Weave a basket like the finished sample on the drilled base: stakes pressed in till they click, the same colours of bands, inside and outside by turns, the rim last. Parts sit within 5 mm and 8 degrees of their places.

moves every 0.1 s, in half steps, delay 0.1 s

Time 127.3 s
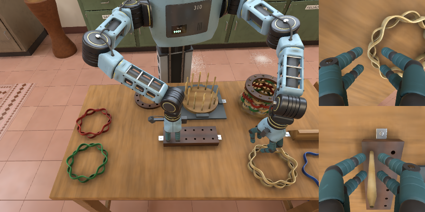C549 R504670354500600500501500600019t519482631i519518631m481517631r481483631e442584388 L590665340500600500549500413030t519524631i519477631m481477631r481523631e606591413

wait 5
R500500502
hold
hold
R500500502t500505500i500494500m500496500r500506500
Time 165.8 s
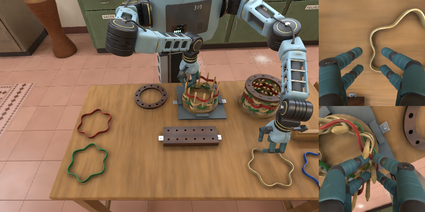C549 R526660422499600501414499551003t518489630i519508630m481511630r481490630e466575385 L599672342500600500499500400031t518524631i519476631m481476631r481524631e610595415

R498530502i498480489m498479489r498521489
Ri498480489m498479489r498521489
Ri498480489m498479488r498521488
Ri498480489m498479488r498521488
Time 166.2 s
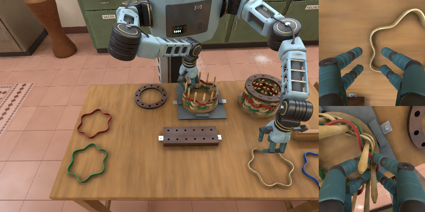C549 R526663422500600500414500551003t518489630i519508630m481511630r481490630e467577385 L599672342500600500499500400031t518524631i519476631m481476631r481524631e610595415

Ri498480489m498479489r498521488
Ri498480489m498479489r498521489
Rt501511495i499485492m499484492r499516492
Rt500504499i500495498m500494498r500506498
R498498502t500499500i500501500m500501500r500499500
Rt500497500i500503500m500503500r500497500
R498496502t500495500i500505500m500505500r500495500
R498492502t501488500i500514500m500512500r500488500
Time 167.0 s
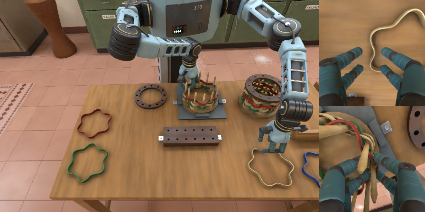C549 R526663422500600500414500551010t518486630i519512630m481514630r481487630e467577385 L599672342500600500499500400031t518524631i519476631m481476631r481524631e610595415

R500484500t501487500i500516500m500513500r500486500
R500468502t501493501i500510501m500508501r500491501
R498450502i500503501m500503501r500497501
R498436502e483462507
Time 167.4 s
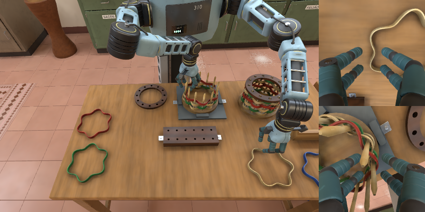C549 R526660422500600500414500551034t519475631i519525631m481525631r481476631e466576385 L599672342500600500499500400031t518524631i519476631m481476631r481524631e610595415

R496428501t500501500i500499500m500499500
R486412499500502500500
R468402492500504500500
R439418469500510500500
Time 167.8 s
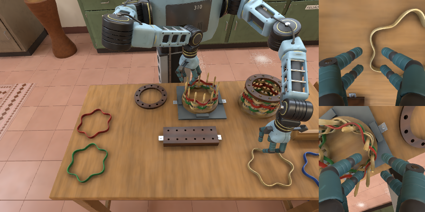C549 R524646421500600500414500551032t519476631i519524631m481524631r481476631e460567387 L599672342500600500499500400031t518524631i519476631m481476631r481524631e610595415

R416448443500514500500
R401480419500518502500
R395498408500518502500
R389512409500518502500
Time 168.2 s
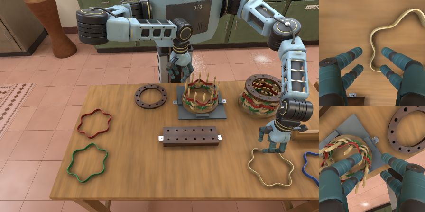C549 R513640412501600500418501557032t519476631i519524631m481524631r481476631e444566391 L599672342500600500499500400031t518524631i519476631m481476631r481524631e610595415

R384518414500516502500e365536572
R378524423500514502500e373542583
R372526435498514502500e380542596
R364526448498514502500
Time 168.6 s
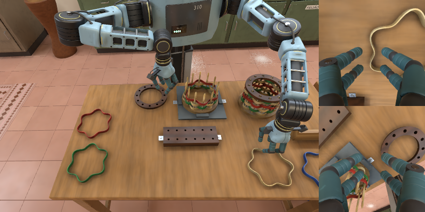C549 R495642398501600501423500564032t519476631i519524631m481524631r481476631e422572401 L599672342500600500499500400031t518524631i519476631m481476631r481524631e610595415

R360528459498512502500
R356528472498512502500
R355528487498512502500
R354528501499512504500
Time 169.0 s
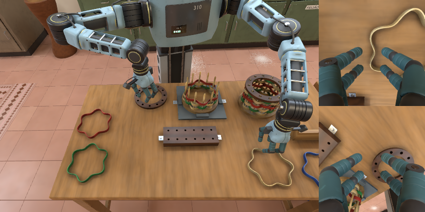C549 R474647391502600500428501569032t519476631i519524631m481524631r481476631e405581420 L599672342500600500499500400031t518524631i519476631m481476631r481524631e610595415

R354528515499514504500
R357532529501514504500
R361534540501516504500e492560662
R366536554501516504500
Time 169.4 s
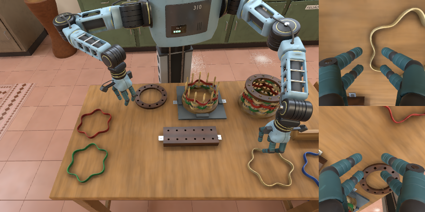C549 R451651393502600500433501574032t519476631i519524631m481524631r481476631e397591444 L599672342500600500499500400031t518524631i519476631m481476631r481524631e610595415

R369540561501518504500
R369542551501518504500e528526627
R366542532501518504500e525516591
R361542510501518504500e518512554
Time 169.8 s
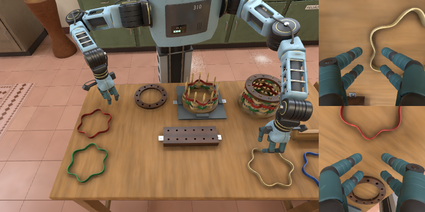C549 R431657401501600500440501580032t519476631i519524631m481524631r481476631e399598469 L599671342500600500499500400031t518524631i519476631m481476631r481524631e609595415

R360542494500518502500e508504523
R369546486500518502500e500502502
R383552485500516502500e496500489
R415554492e495502485
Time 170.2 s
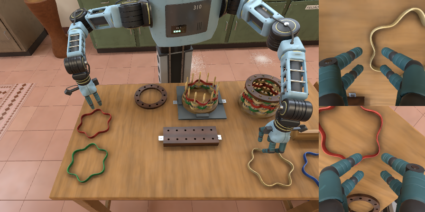C549 R410664399502600500448501585032t519476631i519524631m481524631r481476631e401600475 L598672342500600500499500400031t518524631i519476631m481476631r481524631e609595415

R448550496
R476534501
R490518502
hold
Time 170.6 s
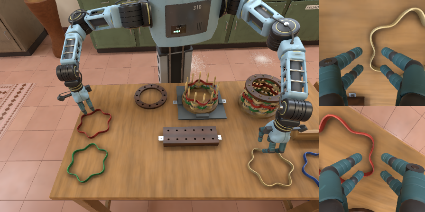C549 R401671398501600500451500587032t519476631i519524631m481524631r481476631e400600473 L599672342500600500499500400031t518524631i519476631m481476631r481524631e609595415

hold
hold
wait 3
R504498501
hold
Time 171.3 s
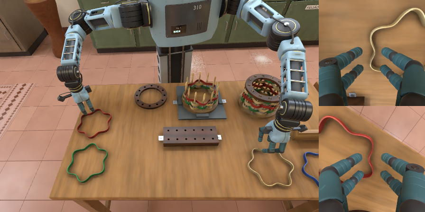C549 R401672398501600500451500587032t519476631i519524631m481524631r481476631e400600473 L599672342500600500499500400031t518524631i519476631m481476631r481524631e609595415

hold
hold
hold
R501510504t500505500i500495500m500495500r500506500
R503522504
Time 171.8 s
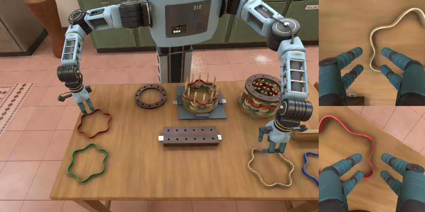C549 R401672398501600500451500587030t519477631i519523631m481523631r481477631e400600473 L599672342500600500499500400031t518524631i519476631m481476631r481524631e609595415

R503534504t500505500i500495500r500506500
R503538504t500505500i500495500m500495500r500506500e498504490
R501534504t500505500i500495500m500495500r500506500e499504494
R501526504t500505500i500495500m500495500r500506500e500508492
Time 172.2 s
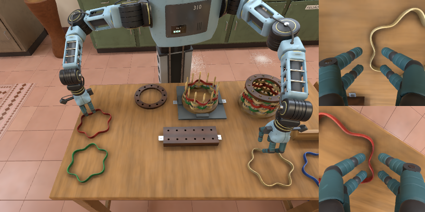C549 R401677398501600500451500587019t519483631i519518631m481518631r481484631e400600472 L599672342500600500499500400031t518524631i519476631m481476631r481524631e609595415

Rt500505500i500495500m500495500r500506500
R500508502t500505500i500495500m500495500r500506500
Rt500505500i500495500m500495500r500506500
Rt500505500i500495500m500495500r500506500
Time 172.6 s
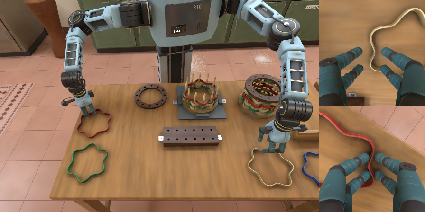C549 R401680398501600500451500587007t519489631i519512631m481512631r481490632e400601471 L599672342500600500499500400031t518524631i519476631m481476631r481524631e609595415

R502498502t500505500i500495500m500495500
Rt500503500i500495500m500501500r500501499
Rt500505497i500491496m500491496r500511495
Rt500511494i500482490m500481490r500520489
Rt500516491i500475484m500474485r500526484
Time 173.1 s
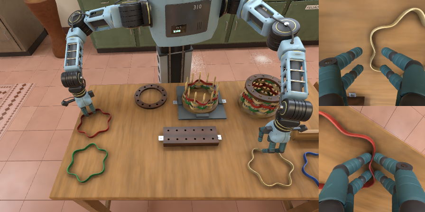C549 R401680398500600500451500587001t519492631i519509632m481511631r481493632e400601471 L599672342500600500499500400031t518524631i519476631m481476631r481524631e609595415

hold
Ri500477486r500524485
R500494502
R500476502
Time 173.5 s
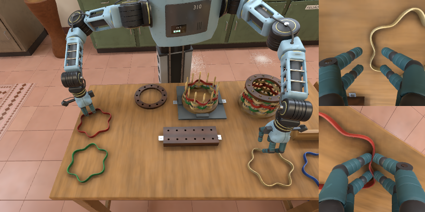C549 R401680398501600500451500587000t519493630i519507631m481509631r481495631e400601471 L599672342500600500499500400031t518524631i519476631m481476631r481524631e609595415

R503454504
R513426506e503494518
R530408509500498500500e506498521
R564410514500492500500e506498521
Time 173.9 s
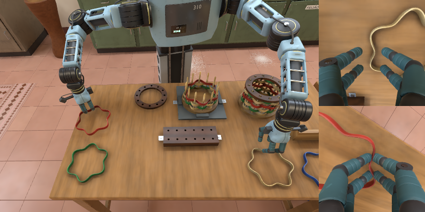C549 R403671399500600500451500587000t519493630i519507631m481509630r481495631e401600474 L599672342500600500499500400031t518524631i519476631m481476631r481524631e609595415

R595422519500488500500e505498513
R619434524500486500500e501494508
R630440522502484500500e494492491
R631440506502482500500e486494456
